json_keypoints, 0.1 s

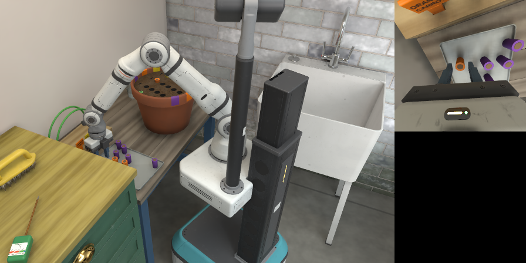R 455 359 55, 0 1 -100, 9 -100 -1, 38. Base. Camera -576 920 1046, 52 -60 -61, -75 -67 1
{"arm": {"points": [454.7, 358.6, 175.3, 452.2, 388.2, 55.5, 457.2, 330.3, 55.1]}, "base": [0.0, 0.0, 0.000]}

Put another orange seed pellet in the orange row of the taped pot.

{"arm": {"points": [454.7, 358.6, 170.1, 452.3, 388.2, 50.2, 457.3, 330.4, 49.9]}}
